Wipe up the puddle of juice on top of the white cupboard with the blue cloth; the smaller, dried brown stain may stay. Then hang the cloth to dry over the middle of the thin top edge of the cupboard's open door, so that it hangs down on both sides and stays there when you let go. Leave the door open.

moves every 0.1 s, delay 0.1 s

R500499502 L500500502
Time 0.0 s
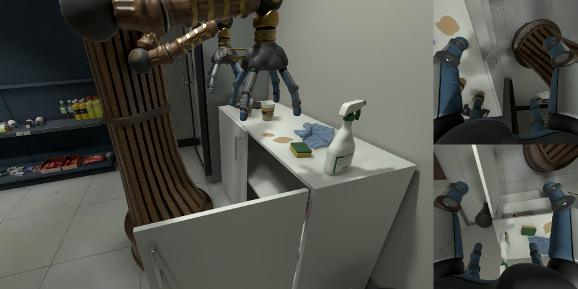C525 R533546412500600500561500579196t500390679i609500679m500609679r391500679e435482379 L509549516500600500439500421195t500610679i610500679m500390679r390500679e411515509

hold
L501500501
L502501500
L504501499499501499500e505505504
L505502498499502498500e505506507
L507503498499503498500e507507507
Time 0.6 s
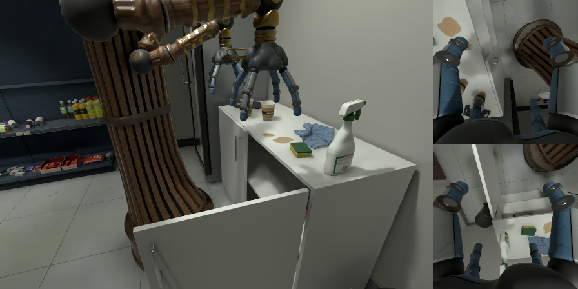C525 R534546412500600500561500579196t500390679i609500679m500609679r391500679e435482379 L510549515501600500438500421195t500610679i610500679m500390679r390500679e412515510

L508503497499503499500e509509507
L510504496499503499500e511511509
L511505495499503498500e511511510
L513505495499504497500e512512512
L514505494499505497500e514512513
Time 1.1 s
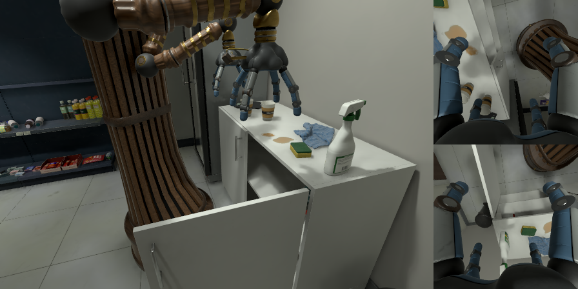C525 R534546412500600500561500579196t500390679i609500679m500609679r391500679e435482379 L516552512504600499434502425195t500610679i610500679m500390679r390500679e416520514

L514506494498505498500e516513514
L515506493498505498500e517513515
L516506492498505497500e518513516
L517506491498505497500e520514518
L517507491498506498500e522514519
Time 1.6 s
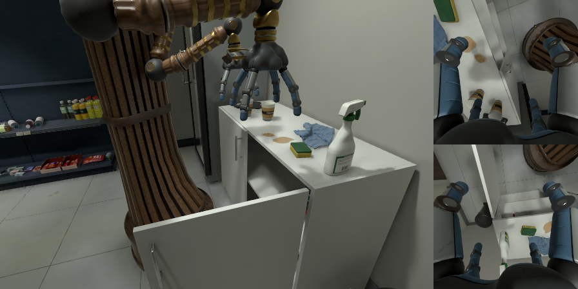C525 R534546412500600500561500579196t500390679i609500679m500609679r391500679e435482379 L525555507508600496427503432195t500610679i610500679m500390679r390500679e423527523

L517507490499507498500e524513519
L518507490499507497500e524513519
L518507490498507498500e526512520
L518506490498507498500e528511521
L518506490498506498500e529510521
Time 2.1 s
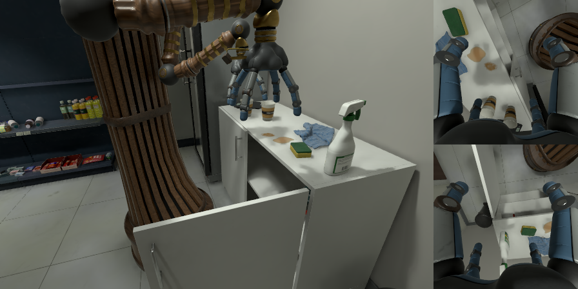C525 R534546412500600500561500579196t500390679i609500679m500609679r391500679e435482379 L535559501511599493419505442195t500610679i610500679m500390679r390500679e436534534

L517507490498507499500e531510521
L517506491499507499500e533508521
L518506491499507499500e534507521
L518506491499507500500e535505521
L517505492499506500500e537503520
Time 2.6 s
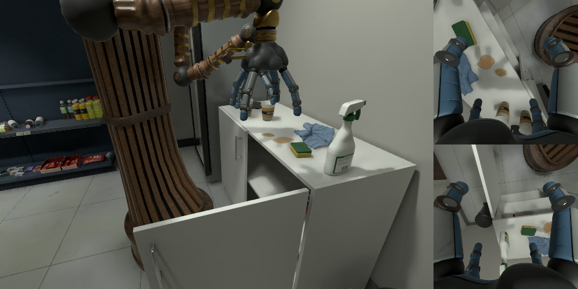C525 R534546412500600500561500579196t500390679i609500679m500609679r391500679e435482379 L545563495512599491412506453195t500610679i610500679m500390679r390500679e452538545

L517504493499506500500
L517504494500506500500
L517503494500506500500
L516502494500506501500
L516501495500505501500
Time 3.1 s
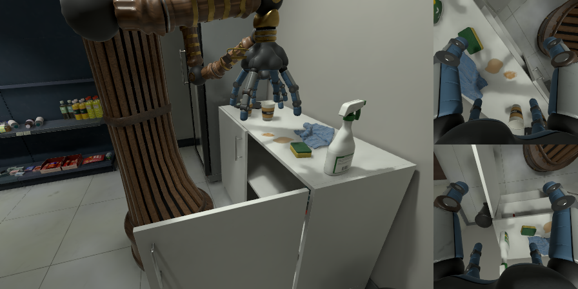C525 R534546412500600500561500579196t500390679i609500679m500609679r391500679e435482379 L555566491510599491407506463195t500610679i610500679m500390679r390500679e471539555

L516501496500505501500
L516500497501505501500
L516499498501504501500e538490513
L515498497501503501500e538489513
L515497498501503501500e536488511
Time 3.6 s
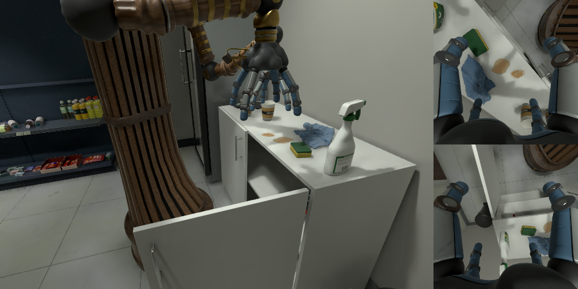C525 R534546412500600500561500579196t500390679i609500679m500609679r391500679e435482379 L564566489507600493404505471195t500610679i610500679m500390679r390500679e490536563

L514496498501503502500e534488508
L514495499501502502500e532487507
L514495499501502501500e530486506
L513494499501502501500e529486505
L512494499501502501500e528486504
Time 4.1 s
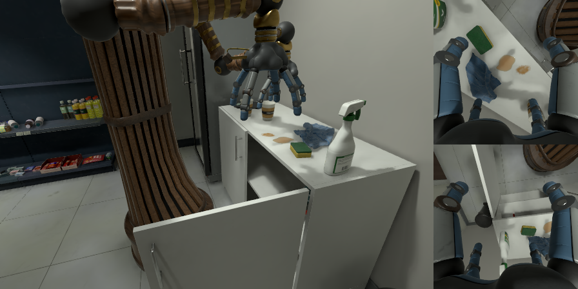C525 R534546412500600500561500579196t500390679i609500679m500609679r391500679e435482379 L572564488504600496403503476195t500610679i610500679m500390679r390500679e507529568

L511494499501501501500e526486503
L510493499501501501500e524486502
L510493499501501501500e522487501
L509493499e520487501
L508494499500501501500e518488500
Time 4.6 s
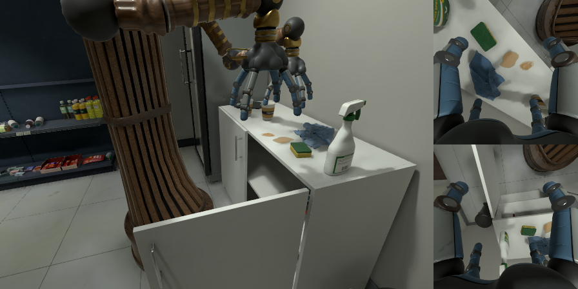C525 R534546412500600500561500579196t500390679i609500679m500609679r391500679e435482379 L579561487501600498403501478195t500610679i610500679m500390679r390500679e519522570

L507494500501501501500e516489499
L506494500e514490499
L504495500e512491499
L503495500500500500500e510493499
L502496500e509494498
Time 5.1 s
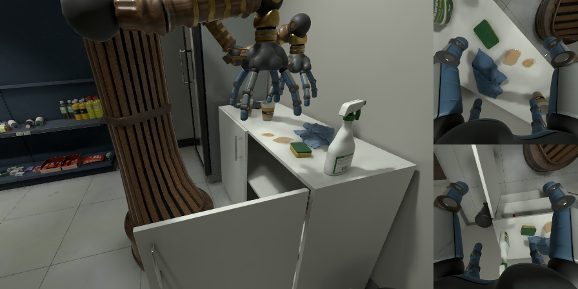C525 R534546412500600500561500579196t500390679i609500679m500609679r391500679e435482379 L583559487500600500402500479195t500610679i610500679m500390679r390500679e526517571

L501497500
hold
hold
L499499500
hold
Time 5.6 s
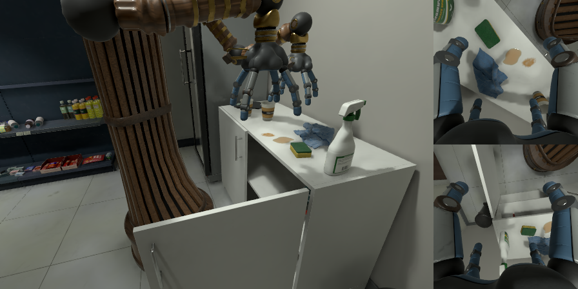C525 R534546412500600500561500579196t500390679i609500679m500609679r391500679e435482379 L584558487500600499402500479195t500610679i610500679m500390679r390500679e528516571

hold
L498498501
hold
hold
hold
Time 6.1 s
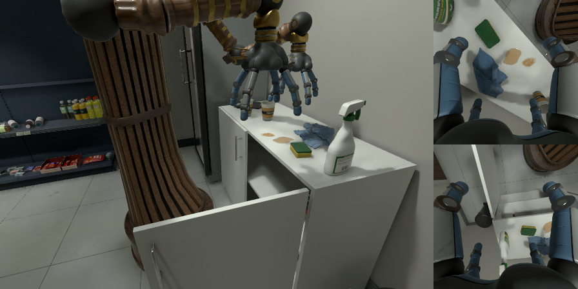C525 R534546412500600500561500579196t500390679i609500679m500609679r391500679e435482379 L584558487500600499402500479195t500610679i610500679m500390679r390500679e528516571

L501501499t500494500i494500500m500506500r506500500
L504503497501501500500t500489500i489500500m500511500r511500500
L509507495501502500500t500489500i488500500m500512500r512500500
L514511493500503500500t500491500i489500500m500511500r511500500
L520516491499504500500t500494500i489500500m500511500r511500500
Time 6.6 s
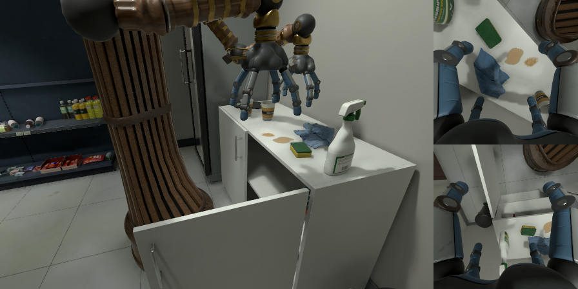C525 R534546412500600500561500579196t500390679i609500679m500609679r391500679e435482379 L587560485500600501402500481177t500598679i598500679m500402679r402500679e530515570

L524519489499505500500t500495500i489500500m500511500r511500500
L525523489500506499500t500495500i489500500m500511500r511500500e517485486
L525526489500506499500t500493500i489500500m500511500r511500500e516485485
L523529490499506499500t500492500i489500500m500511500r511500500e513488483
L520531491499506499500t500491500i488500500m500511500r512500500
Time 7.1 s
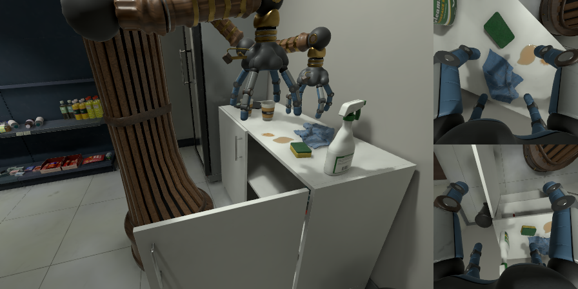C525 R534546412500600500561500579196t500390679i609500679m500609679r391500679e435482379 L601573480499600501400499491150t500589679i581500679m500419679r419500679e538509564

R498499500 L518533492499507499500t500491500i488500500m500512500r512500500
L516535493499507499500t500491500i488500500m500512500r512500500
L512535494499506499500t500491500i488500500m500512500r512500500
L508533495499505498500t500491500i488500500m500512500r512500500
L505528497499504498500t500491500i488500500m500512500r512500500
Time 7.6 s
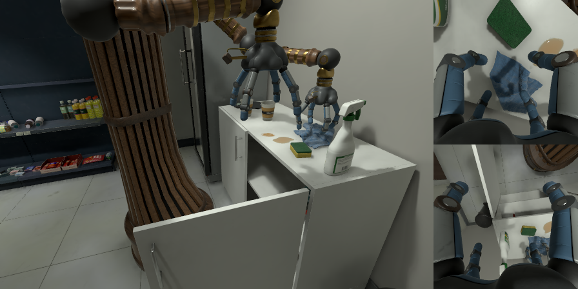C525 R534546412500600500561500579196t500390679i609500679m500609679r391500679e434482379 L610593476499600500400499503119t500574679i564500679m500436679r436500679e541504553

L503523498499504499500t500489500i488500500m500512500r512500500
L502515499t500488500i487500500m500513500r513500500
L500508500500501499500t500488500i487500500m500513500r513500500
L499503501t500487500i487500500m500513500r513500500
Lt500487500i487500500m500513500r513500500
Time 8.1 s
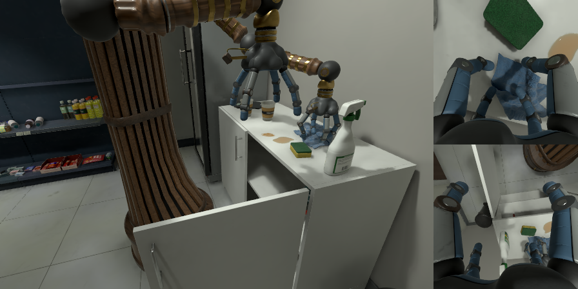C525 R534546412500600500561500579196t500390679i609500679m500609679r391500679e434482379 L612602475500600500400499507083t500557679i546500679m500454679r455500679e541504547

Lt500487500i494500500m500506500r506500500
Lt500487500i495500500m500505500r505500500
Lt500494499i498500499m500502499r502500499
Lt500494498i488500496m500512496r512500496
L498500500t500497500i499500500m500502500r501500500
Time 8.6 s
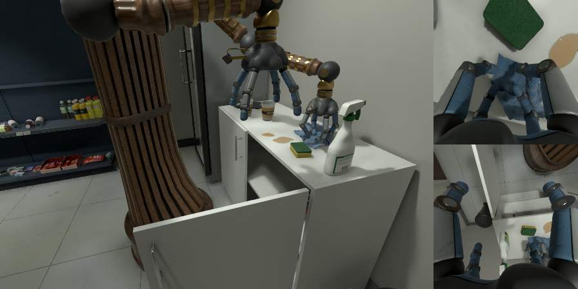C525 R534546412500600500561500579196t500390679i609500679m500609679r391500679e434482379 L612603475500600500400500507056t500540679i535500679m500464679r465500679e541504547

L499504501t500496499i496500498m500504498r504500498
L499509502t500490496i489500495m500511495r511500495e503495491
L498513502t500501500i502500501m500498501r498500501e503495489
L499515501t500497499i497500499m500503499r503500499
L498514501t500503503i509500504m500491504r491500504
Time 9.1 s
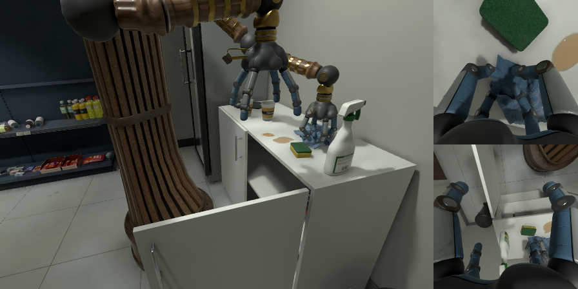C525 R534546412500600500561500579196t500390679i609500679m500609679r391500679e434482379 L612608475500600500400500507041t500533677i527500676m500473676r473500676e541503546

L498510501
hold
hold
hold
L498499501i501500500r499500500
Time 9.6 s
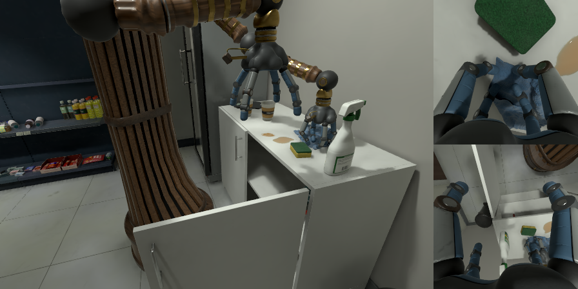C525 R534546412500600500561500579196t500390679i609500679m500609679r391500679e434482379 L612612475500600500400500507049t500535679i534500679m500466679r466500679e541503543

hold
hold
hold
Li501500500
L498499501
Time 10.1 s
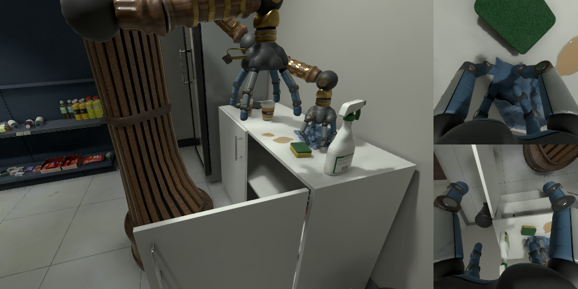C525 R534546412500600500561500579196t500390679i609500679m500609679r391500679e434482379 L612612475500600500400500507049t500535679i534500679m500466679r465500679e541503543

hold
hold
L498500501t500497500i498500500m500503500r503500500
L498501501t500495500i496500500m500505500r505500500
Lt500495500
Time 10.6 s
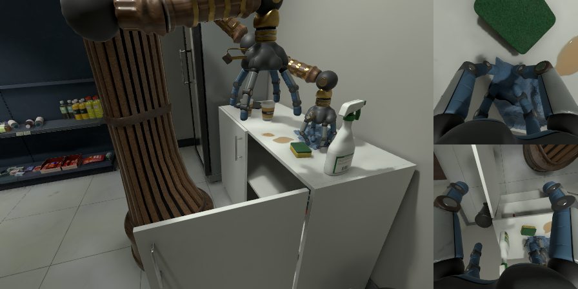C525 R534546412500600500561500579196t500390679i609500679m500609679r391500679e434482379 L612612475500600500400500507046t500533679i534500678m500467679r467500679e541503543

Lt500495500i496500500m500505500r505500500
Lt500495500i496500500m500505500r505500500
Lt500495500i496500500m500505500r505500500
Lt500495500i496500500m500505500r505500500
L498500501500501500500t500495500i496500500m500504500r504500500
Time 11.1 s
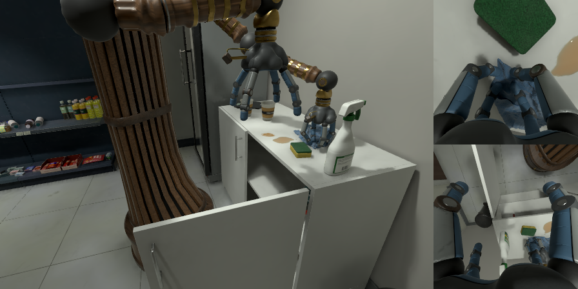C525 R534546412500600500561500579196t500390679i609500679m500609679r391500679e434482379 L612612475500600500400500507030t500525679i527500678m500475679r474500679e541503543

L497497502500503500500t500495500m500504500r504500500
L496492504500506500500t500495500i496500500m500504500r504500500
L495485507500510500500t500495500i496500500m500505500r505500500
L494480509500514500500t500495500m500505500r505500500
L493480512500517500500t500495500i496500500m500505500r505500500
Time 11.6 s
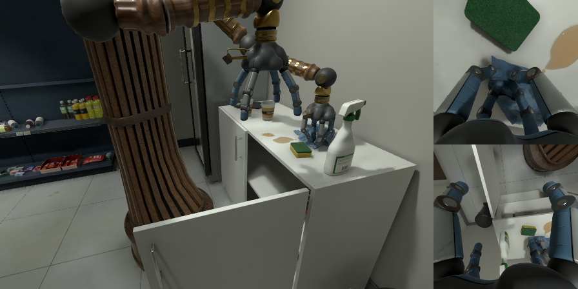C525 R534546412500600500561500579196t500390679i609500679m500609679r391500679e434482379 L611608477500600500402500519016t500517679i522500678m500481679r480500679e540505547

L492484514500517500500t500495500i496500500m500505500r505500500
L491489515500517501500t500495500i496500501m500505500r505500500
L490493516500517501500t500495500i496500500m500505500r505500500e500500517
L489498518500516500500t500495500i495500500m500506500r506500500
L489501520500516500500t500495500i494500500m500506500r506500500
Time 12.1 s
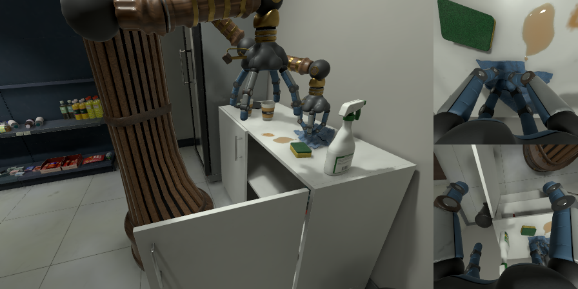C525 R534546412500600500561500579196t500390679i609500679m500609679r391500679e434482379 L607601485500600500413501550003t500510680i517500679m500488679r486500680e538508561

L490503517501514501500t500496499i495500500m500506499r507500499
L492502513501509501500i494500499r507501498
L494501507500505500500i492500499
L497500502
Lt500495497i495500497m499507497r508500496
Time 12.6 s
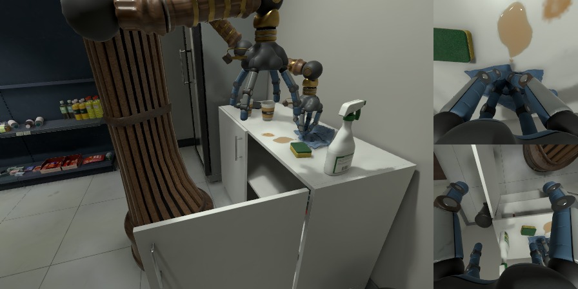C525 R534546412500600500561500579196t500390679i609500679m500609679r391500679e434482379 L603603492500600499424500565001t500510681i513500681m501489681r488500682e535510569

Lt500493497i493500495m499509496r510500495
Lt500494497
Lt500494497r510500495
Lm500508495
hold
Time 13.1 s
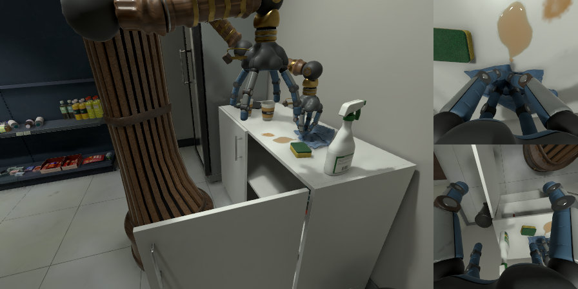C525 R534546412500600500561500579196t500390679i609500679m500609679r391500679e434482379 L603603492500600500424500565000t500509681i513500680m500490681r488500682e535510569

Li493499496r509499495
hold
Lt500495496r509499495
Lm500508496
L500498497500497500500t500501498i498500497m500502497r503499496
